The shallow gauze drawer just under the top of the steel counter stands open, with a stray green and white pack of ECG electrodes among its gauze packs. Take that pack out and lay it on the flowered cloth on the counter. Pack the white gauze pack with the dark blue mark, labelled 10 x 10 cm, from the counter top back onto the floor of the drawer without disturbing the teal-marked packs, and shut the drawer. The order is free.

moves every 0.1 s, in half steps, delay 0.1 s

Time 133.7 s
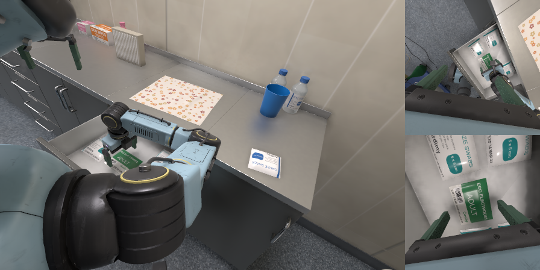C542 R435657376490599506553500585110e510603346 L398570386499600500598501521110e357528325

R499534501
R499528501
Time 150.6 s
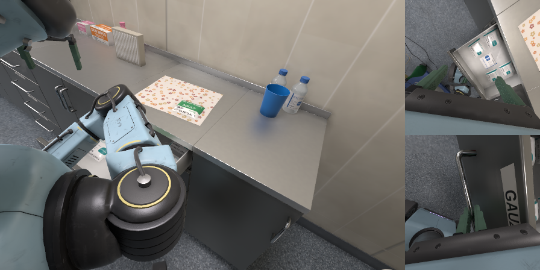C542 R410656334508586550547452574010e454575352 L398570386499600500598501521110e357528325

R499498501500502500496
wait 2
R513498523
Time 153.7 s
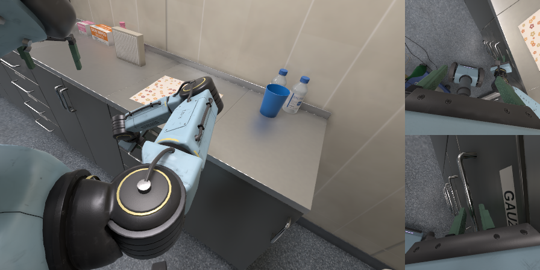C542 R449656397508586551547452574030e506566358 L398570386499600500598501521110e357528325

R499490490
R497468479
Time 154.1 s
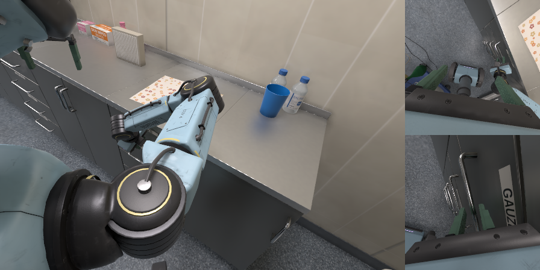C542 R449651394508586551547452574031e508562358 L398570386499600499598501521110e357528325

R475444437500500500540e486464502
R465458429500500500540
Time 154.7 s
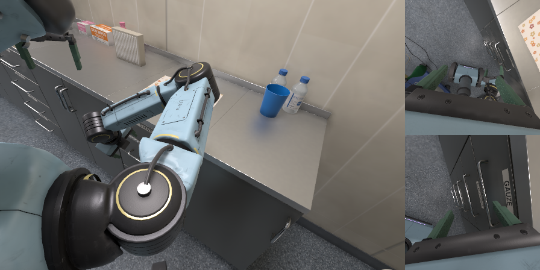C542 R440639376508586550547452574104e501557359 L398570386500600500598501521110e357527325

R497498497
hold
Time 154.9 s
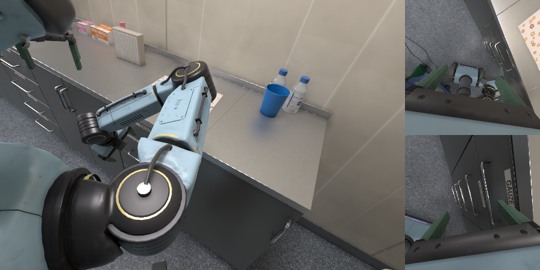C542 R439638375508586550547452574110e500557359 L398570386500600500598501521110e357527325

R500500500
hold
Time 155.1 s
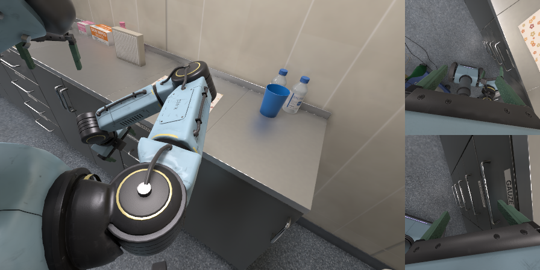C542 R439638375508586550547452574110e500557359 L398570386499600500598501521110e357527325

hold
hold
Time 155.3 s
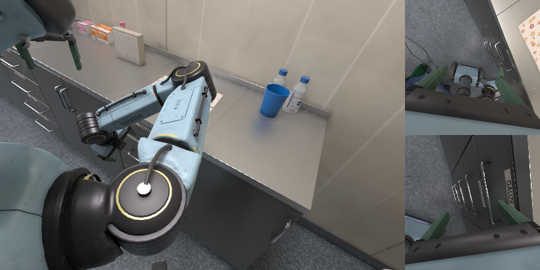C542 R439638375508586550547452574110e500557359 L398570386499600500598501521110e357527325

hold
hold
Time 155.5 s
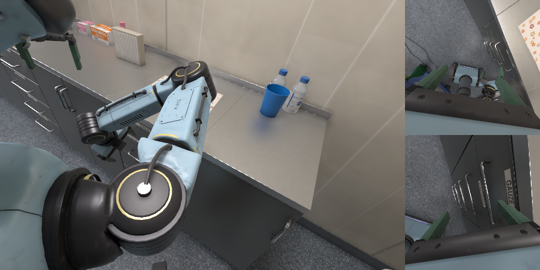C542 R439638375508586550547452574110e500557359 L398570386499600500598501521110e357527325

hold
hold
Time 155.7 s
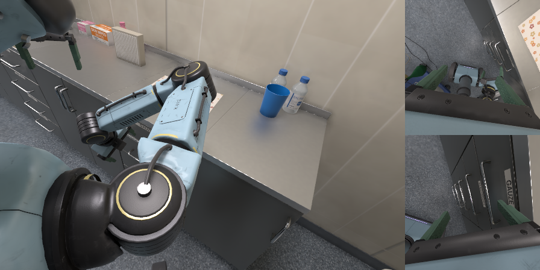C542 R439638375508586550547452574110e500557359 L398570386499600500598501521110e357527325

done
